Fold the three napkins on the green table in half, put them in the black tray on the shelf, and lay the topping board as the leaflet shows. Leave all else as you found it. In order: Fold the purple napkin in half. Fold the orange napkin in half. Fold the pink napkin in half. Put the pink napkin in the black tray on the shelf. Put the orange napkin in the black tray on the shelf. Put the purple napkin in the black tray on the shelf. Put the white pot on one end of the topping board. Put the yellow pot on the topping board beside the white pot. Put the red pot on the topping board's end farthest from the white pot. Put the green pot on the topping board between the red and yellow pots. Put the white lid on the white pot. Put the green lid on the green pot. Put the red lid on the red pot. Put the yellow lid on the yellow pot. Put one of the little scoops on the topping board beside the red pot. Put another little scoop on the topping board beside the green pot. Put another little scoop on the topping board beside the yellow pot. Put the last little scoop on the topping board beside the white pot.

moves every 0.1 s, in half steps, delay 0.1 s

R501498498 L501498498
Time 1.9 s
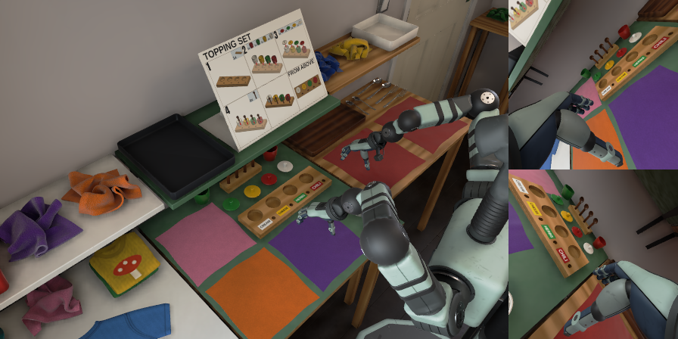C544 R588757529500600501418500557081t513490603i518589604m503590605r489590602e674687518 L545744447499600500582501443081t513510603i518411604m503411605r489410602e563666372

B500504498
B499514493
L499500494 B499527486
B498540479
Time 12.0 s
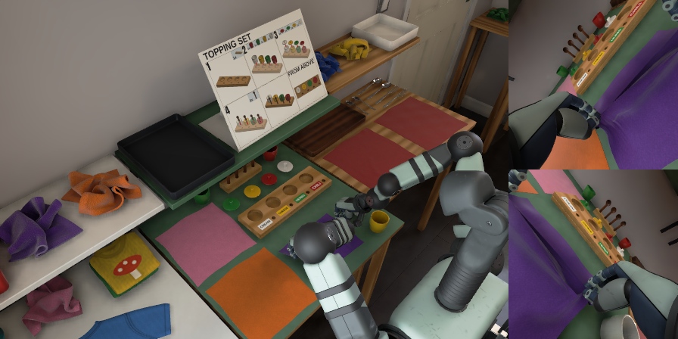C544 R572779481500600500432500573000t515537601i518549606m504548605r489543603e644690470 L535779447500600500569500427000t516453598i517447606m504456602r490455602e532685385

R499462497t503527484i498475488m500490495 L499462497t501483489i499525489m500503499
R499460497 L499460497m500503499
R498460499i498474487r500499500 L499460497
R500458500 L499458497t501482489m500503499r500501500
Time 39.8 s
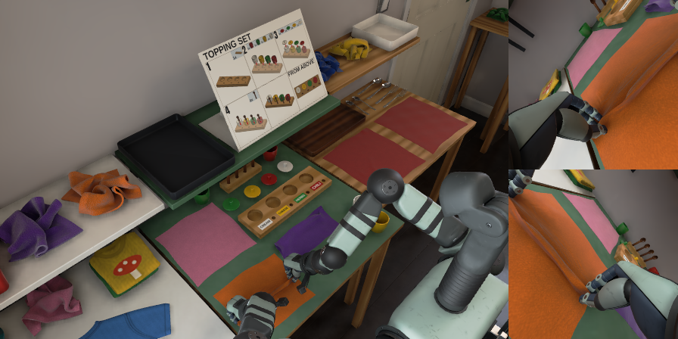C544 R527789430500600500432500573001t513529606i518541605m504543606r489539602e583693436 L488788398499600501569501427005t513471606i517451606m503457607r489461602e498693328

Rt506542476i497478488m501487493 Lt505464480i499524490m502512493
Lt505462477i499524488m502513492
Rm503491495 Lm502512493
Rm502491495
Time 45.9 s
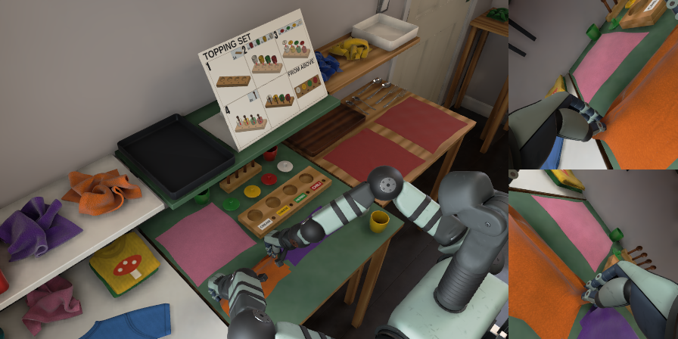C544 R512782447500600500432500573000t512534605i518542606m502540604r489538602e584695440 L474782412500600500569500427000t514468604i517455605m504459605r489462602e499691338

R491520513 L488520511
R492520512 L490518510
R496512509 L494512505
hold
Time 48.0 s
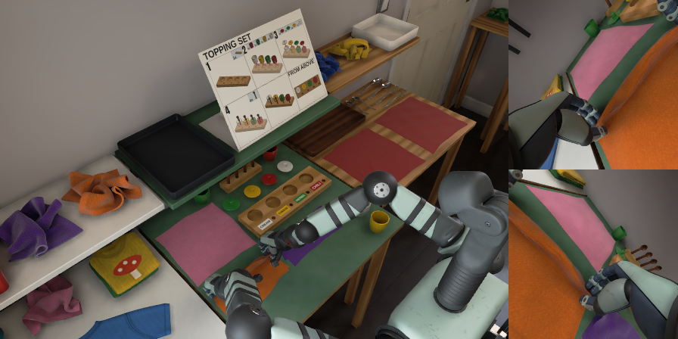C544 R509787450500600500432500573013t512527604i518552605m503552605r489553602e582699440 L471787415500600500569500427013t512474605i518448605m504448605r489448602e498695342

R503496499t500496500i500504500m500504500r500504500 L503494499t500504500i500495500m500496500r500496500
R503494499 L503494499t500502500i500498500m500497500r500498500
Rt500495500i500505500m500505500r500505500 L503494499t500505500i500495500m500495500r500495500
R503494499t500498500i500502500m500502500r500502500 L503494499t500502500i500499500m500498500r500498500
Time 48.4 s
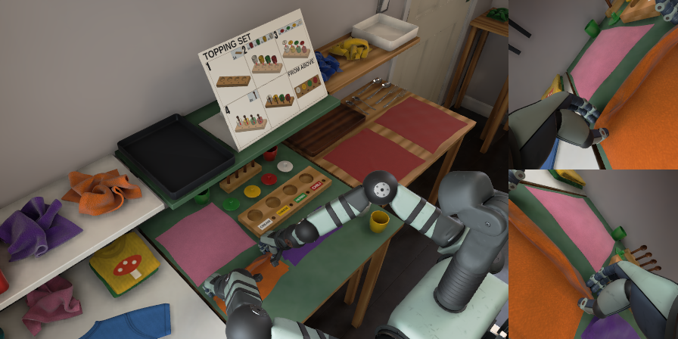C544 R509786450500600500432500573022t512522604i518556605m503557605r489557602e582699440 L471786415500600500569500427021t513477605i518443605m504444605r489443602e498694341

R503492499t500495500i500505500m500505500r500505500 L502492501t500505500i500496500m500496500r500496500
R503488499t500498500i500502500m500502500r500502500e503502507 L502488501t500502500i500499500m500498500r500499500
R503486499t500495500i500505500m500505500r500505500 L503484499t500505500i500495500m500495500r500496500
R502484501t500498500i500502500m500502500r500502500 L503482499t500502500i500498500m500498500r500498500
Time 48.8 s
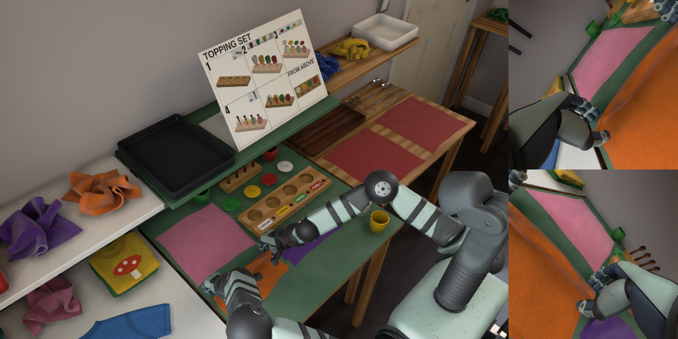C544 R509785450500600500432500573031t512518604i518561605m503561605r489562602e582698441 L471785415500600500569500427029t513481605i518440606m504440605r489440603e498694341

R503480499t500495500i500505500m500505500r500505500 L503482499t500505500i500495500m500496500r500495500
R503478499t500497500i500502500m500502500r500502500 L503480499t500502500i500498500m500499500r500498500
R503476499t501495500i500505500m500504500r500505500 L503476499t500505500i500495500m500496500r500495500e502496494
R503474499t501498500i500502500m500501500r500502500 L504472501t500502500i500499500m500498500r500498500
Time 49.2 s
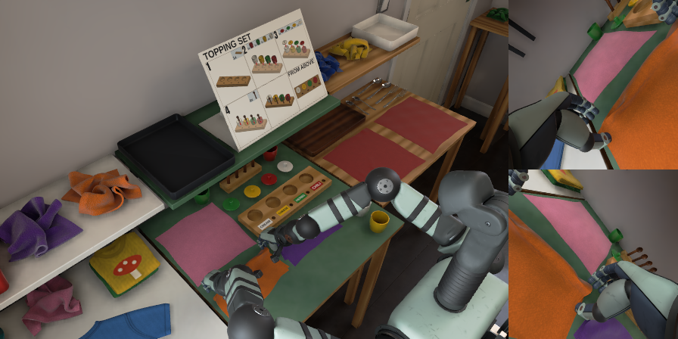C544 R509781450500600500432500573039t512514604i518565605m503566605r489566602e583696441 L471781415500600500569500427036t512485605i518436606m504436605r489436603e499692340

R504470498t500495500i500505500m500504500r500505500 L506470499t500505500i500496500m500495500r500496500
R502466497t500498500i500502500m500502500r500502500 L507466500t500502500i500499500m500498500r500499500
R502464497t500495500i500505500m500505500r500505500 L509464501t500505500i500495500m500495500r500496500
R501460496t500498500i500501500m500502500r500501500 L509460501t500502500i500498500m500498500r500498500
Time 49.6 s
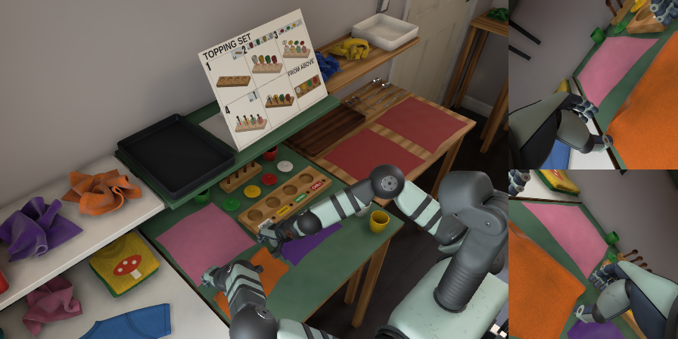C544 R509775450500600500432500573047t512510604i518569605m503569605r489570602e585693440 L472775415500600500569500427044t512489605i518433606m504432605r489432603e500689338

R503458495t500496500i500504500m501504500r500504500 L509456501t500505500i500495500m500496500r500495500
R503464495r500502500 L507464500i500496500m500496500r500496500
Ri500502500m500502500 L504482501
hold
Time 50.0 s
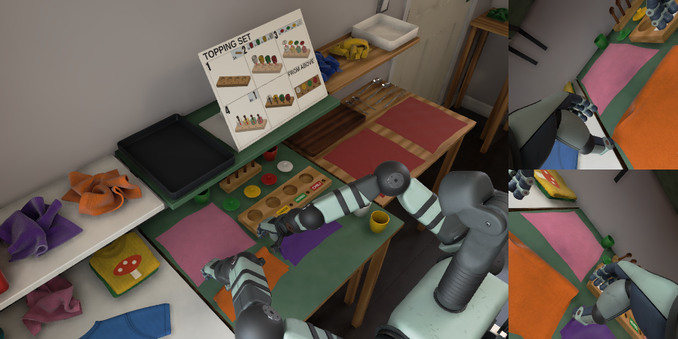C544 R509767449500600500432500573054t512506604i518573605m504573605r489573602e587688438 L473767415500600500569500427052t512493605i518428606m504428605r489428603e503685336

Rt500499500
hold
B503501500
B512505500
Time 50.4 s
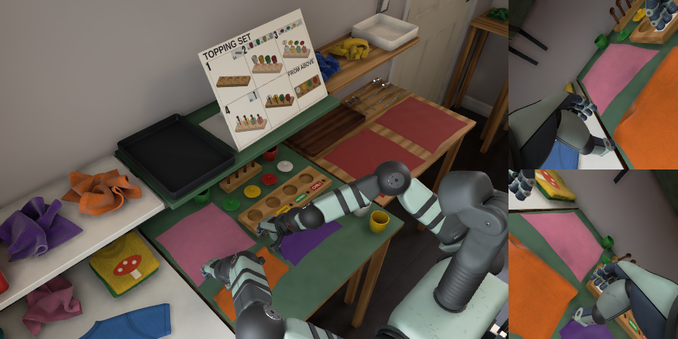C544 R509767449500600500432500573056t512505604i518573605m503573605r489574602e587688438 L473767415500600500569500427055t512494605i518427606m504426605r489427603e503685337

B524511501
B535516501
B543519501
B545519501
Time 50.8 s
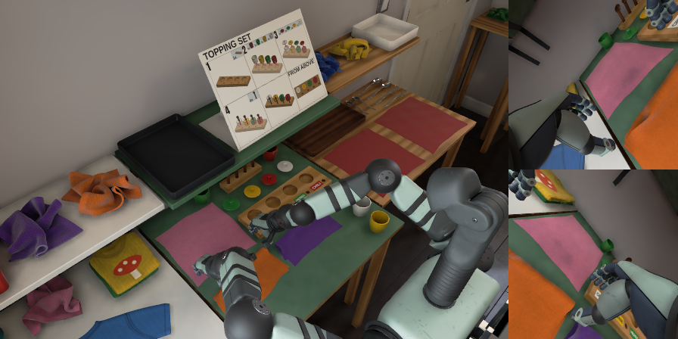C544 R500766452500600500432500573056t512505604i518573605m503573605r489574602e577689442 L464766418500600500569500427055t512494605i518427606m504426605r489427603e494685341

B543518501
R509492497 B536516500
B525511500
B512506500
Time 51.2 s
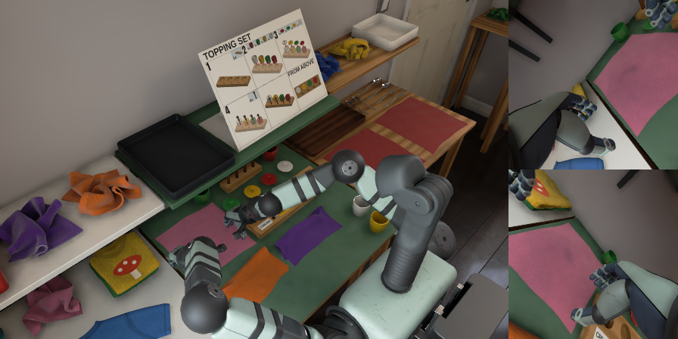C544 R481767460500600500431500573056t512505604i518573605m503573605r489574602e559688450 L445767426500600500569500427055t512494605i518427606m504426605r489427603e476685348

hold
hold
hold
hold
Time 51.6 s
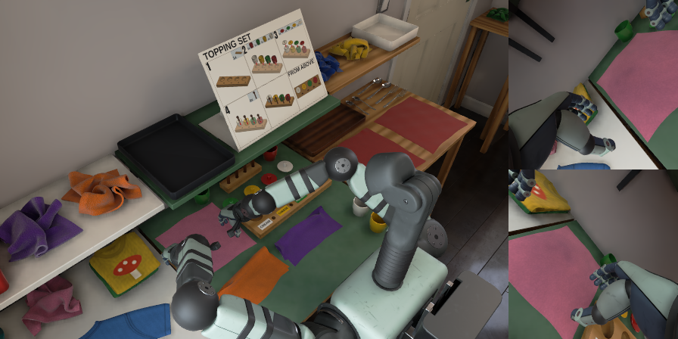C544 R479766461500600500431500573056t512505604i518573605m503573605r489574602e557688451 L443766427500600500569500428055t512494605i518427606m504426605r489427603e473684348

hold
hold
hold
hold
